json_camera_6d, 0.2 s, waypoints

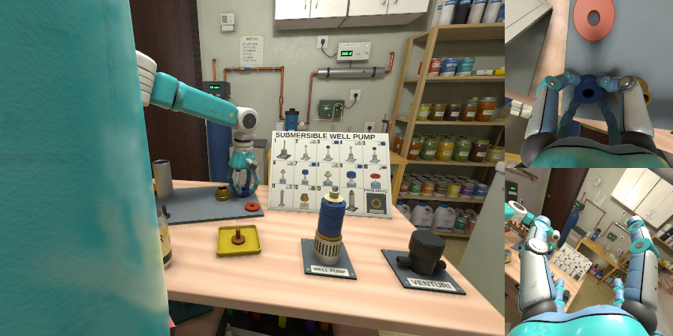R 245 -296 -31, -21 -25 94, 95 18 26, 126, tips 0 -73 123, 72 0 123, 0 72 123, -72 0 123. L -29 66 662, -1 94 33, -38 30 -88, 37, tips 0 24 123, 25 0 123, 0 -27 123, -25 0 123. Base. Head 60 19. Camera 309, 0 -95 -33
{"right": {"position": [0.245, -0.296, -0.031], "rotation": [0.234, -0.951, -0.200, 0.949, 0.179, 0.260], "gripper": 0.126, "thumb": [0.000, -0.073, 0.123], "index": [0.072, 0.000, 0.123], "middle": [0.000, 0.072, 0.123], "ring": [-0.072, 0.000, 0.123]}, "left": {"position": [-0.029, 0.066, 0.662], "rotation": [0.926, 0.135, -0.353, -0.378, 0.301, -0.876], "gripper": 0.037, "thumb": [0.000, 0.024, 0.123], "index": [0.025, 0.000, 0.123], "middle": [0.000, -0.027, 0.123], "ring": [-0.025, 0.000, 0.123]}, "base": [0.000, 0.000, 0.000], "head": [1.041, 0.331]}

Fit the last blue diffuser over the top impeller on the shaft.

{"right": {"position": [0.245, -0.296, -0.031], "rotation": [0.234, -0.951, -0.200, 0.949, 0.179, 0.260], "gripper": 0.126, "thumb": [0.000, -0.073, 0.123], "index": [0.072, 0.000, 0.123], "middle": [0.000, 0.072, 0.123], "ring": [-0.072, 0.000, 0.123]}, "left": {"position": [-0.029, 0.065, 0.662], "rotation": [0.926, 0.135, -0.353, -0.378, 0.300, -0.876], "gripper": 0.021, "thumb": [0.000, 0.012, 0.118], "index": [0.008, 0.000, 0.116], "middle": [0.000, -0.011, 0.116], "ring": [-0.008, 0.000, 0.116]}, "base": [0.000, 0.000, 0.000], "head": [1.041, 0.331]}
